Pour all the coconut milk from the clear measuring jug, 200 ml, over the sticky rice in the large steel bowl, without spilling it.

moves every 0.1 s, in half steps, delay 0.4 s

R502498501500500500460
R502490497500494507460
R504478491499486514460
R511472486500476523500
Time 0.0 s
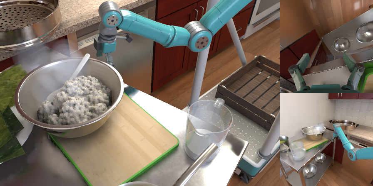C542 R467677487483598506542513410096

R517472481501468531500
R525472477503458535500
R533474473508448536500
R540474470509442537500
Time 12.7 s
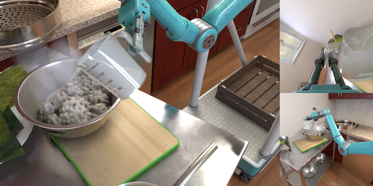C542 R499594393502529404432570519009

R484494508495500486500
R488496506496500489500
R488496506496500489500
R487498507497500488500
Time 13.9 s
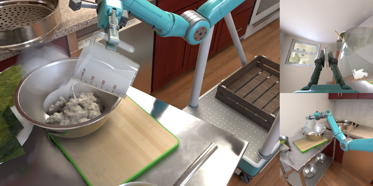C542 R485593397511515402465593510009

R485498506496500489500
R482498507496500489500
R482498507497500488500
R482496507497500488500
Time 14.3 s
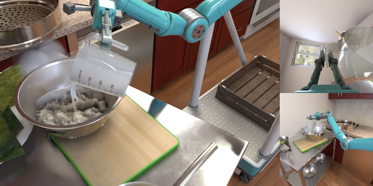C542 R481594399512511401474596508009

R482496507497502488500
R481494508495502486500
R481494508495500486500
R481494508497500488500
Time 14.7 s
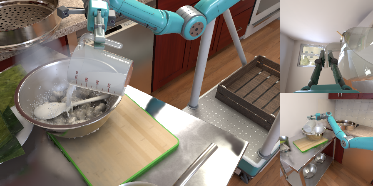C542 R477594400513507401483598505009

R478492509495500486500
R477490510494500485500
R473492509495500484500
R470492510495500481500
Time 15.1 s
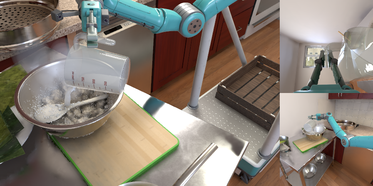C542 R473594401513503401493600502009

R466488512494502478500
R462490514495502476500
R459492514494500475500
R460494512493500477500
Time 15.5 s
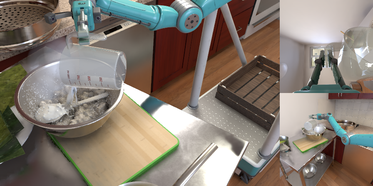C542 R467593403514498401504600499008

R466494512493502480500
R472496511495502481500
R481496508497500488500
R489496504498500493500
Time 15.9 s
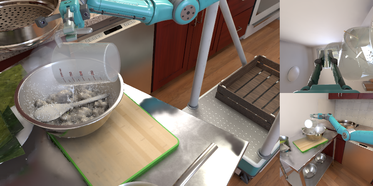C542 R458592405513491401522597494008

hold
hold
hold
hold
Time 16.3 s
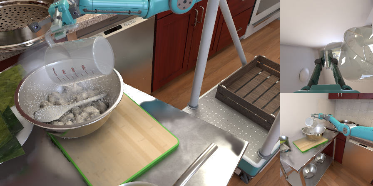C542 R452592407511486402534593490008

hold
hold
R504496501500500497500
hold
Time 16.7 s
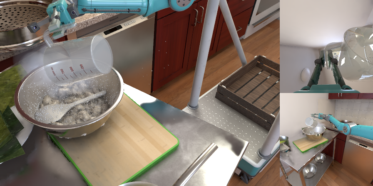C542 R451592407510485402535593490008

R504496501
hold
hold
hold
